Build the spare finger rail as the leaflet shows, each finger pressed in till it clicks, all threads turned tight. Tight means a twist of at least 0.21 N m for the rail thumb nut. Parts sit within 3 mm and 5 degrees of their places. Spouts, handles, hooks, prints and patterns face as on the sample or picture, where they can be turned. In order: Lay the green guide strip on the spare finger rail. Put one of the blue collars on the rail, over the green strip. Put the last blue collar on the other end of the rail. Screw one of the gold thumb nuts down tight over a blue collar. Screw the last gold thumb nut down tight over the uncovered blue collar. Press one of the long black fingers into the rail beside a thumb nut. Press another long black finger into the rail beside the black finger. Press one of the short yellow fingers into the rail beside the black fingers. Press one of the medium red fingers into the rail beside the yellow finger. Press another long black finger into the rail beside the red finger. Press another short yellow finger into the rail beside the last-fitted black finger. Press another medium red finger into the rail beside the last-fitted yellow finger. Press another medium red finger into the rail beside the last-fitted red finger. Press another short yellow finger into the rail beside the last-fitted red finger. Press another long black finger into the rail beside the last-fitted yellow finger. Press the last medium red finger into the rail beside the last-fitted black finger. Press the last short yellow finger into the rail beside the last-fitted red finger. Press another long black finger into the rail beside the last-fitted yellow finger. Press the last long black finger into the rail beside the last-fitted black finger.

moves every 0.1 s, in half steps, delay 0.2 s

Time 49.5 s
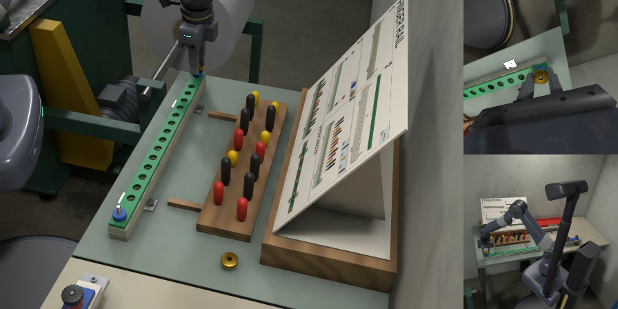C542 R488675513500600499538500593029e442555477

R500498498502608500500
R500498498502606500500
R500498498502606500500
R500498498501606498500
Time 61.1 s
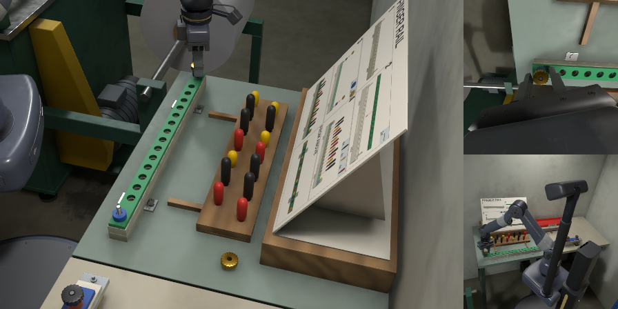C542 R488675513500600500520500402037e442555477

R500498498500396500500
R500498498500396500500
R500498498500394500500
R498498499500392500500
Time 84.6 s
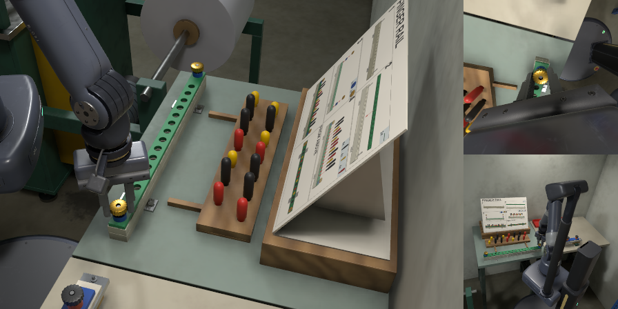C542 R460674403500600500401500484029e430538417

R498500500500606498500
R498500500500608498500
R498500500500610498500
R498500500500608498500
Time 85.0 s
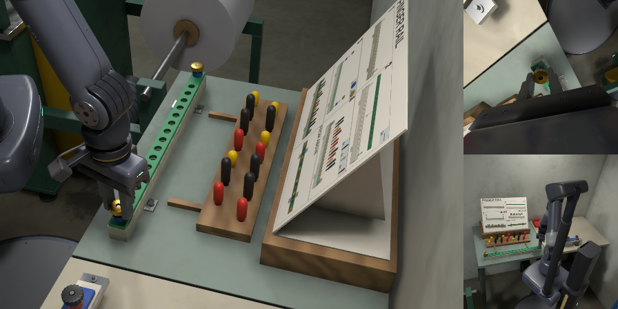C542 R460674403499600500421500561029e430538417

R498500500500608498500
R498500500500610498500
R498500500500584498500
R498500500500540498500
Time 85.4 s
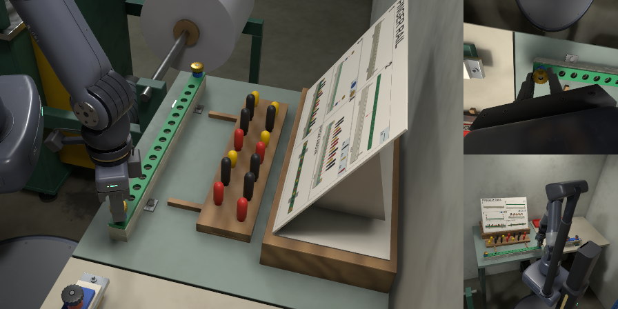C542 R460674403500600500491500600029e430538416

hold
hold
R498500500500500500510
R498500500500500500508
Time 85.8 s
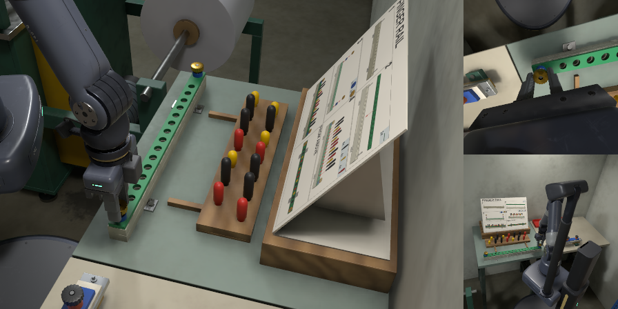C542 R460674403500600500519500598029e430538416

hold
hold
R500500500500490500500
R500498500500454500500
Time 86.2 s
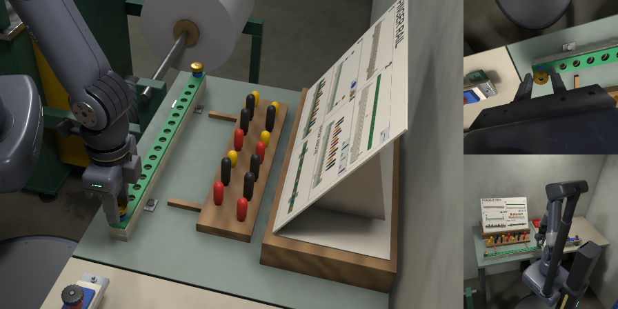C542 R460674403500600500520500598037e430538416

R500498500500414500500
R500500500500396500500
R500500500498392500500
R500500500498392500500
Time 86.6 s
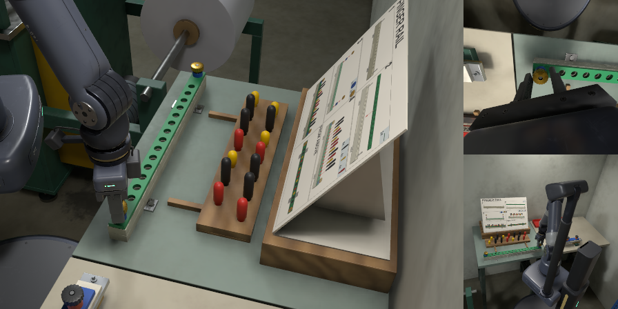C542 R460674403500600500475500597037e430537416

R500498500500390500500
R500498500500394500500
R498500500500392500500
R498500500500392500500
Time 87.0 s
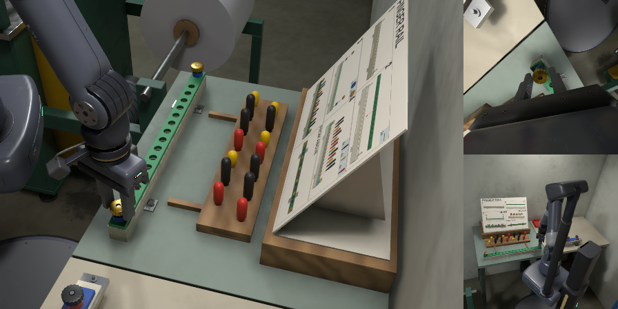C542 R460674403500600500418500557037e430538417

R500500498500392500500
R500500498498394500500
R500500500498394500500
R500500500500392502500
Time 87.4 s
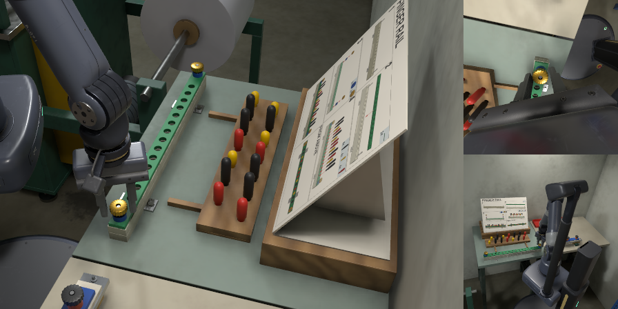C542 R460674403500600500405500468037e430537416

R500500500500390502500
R498500500500392500500
R498498500500392500500
R500498500498394500500
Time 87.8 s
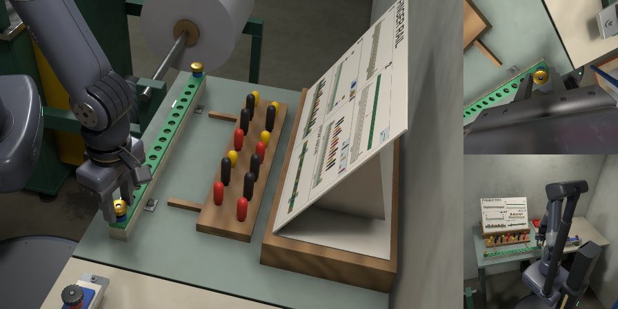C542 R460674403500600500460500408037e430538416

R500500500498394500500
R498500500500390500500
R498500500500392500500
R500498500498394500500
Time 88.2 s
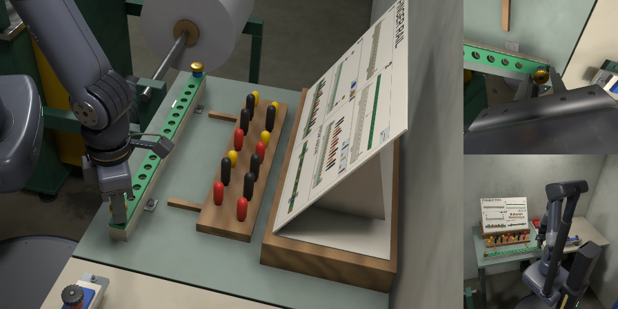C542 R460674403500600500539500408037e430538417

R500498500498392500500
R500500500500392500500
R500500500500390500500
R500500500500392500500
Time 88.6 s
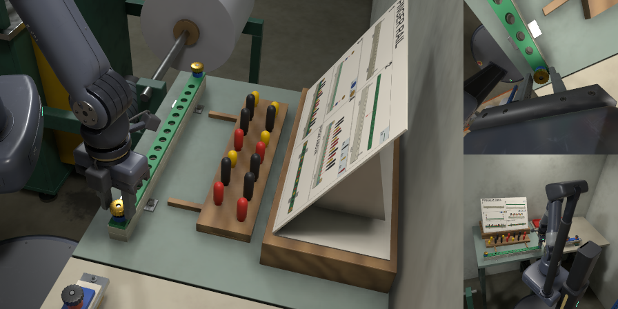C542 R460674403500600500594500466037e430537417

R500498500498392500500
R500498498498394500500
R498500500500402500500
R498500500500438500500
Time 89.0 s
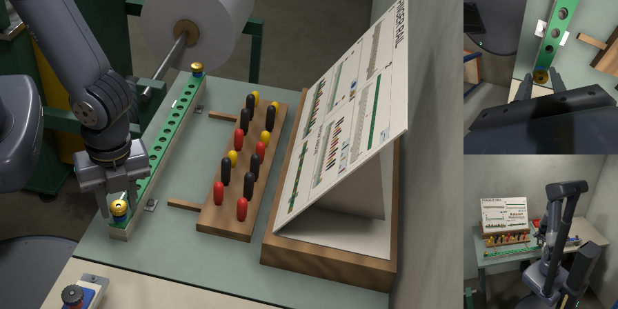C542 R460674403500600500589500546037e430537417

hold
hold
R500500500500500500479
hold
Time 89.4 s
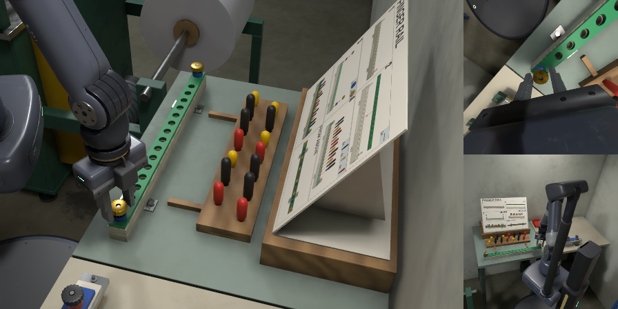C542 R460674403500600500565500576037e430537417

hold
hold
R500500500500508500500
R500500500500546500500
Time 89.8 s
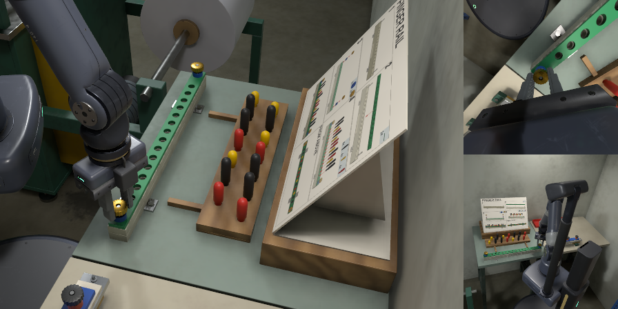C542 R460674403500600500565500576029e430538417

R500500500500586500500
R500500500502602500500
R500500500502608500500
R500500500500608500500
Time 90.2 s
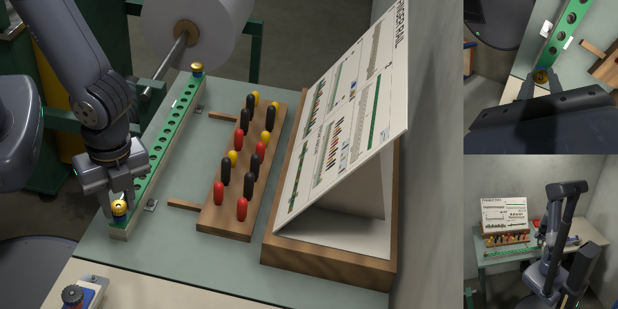C542 R460674403500600500591500540029e430538417

R498500500500610498500
R498500500501608498500
R498500500501608498500
R498500500500608498500
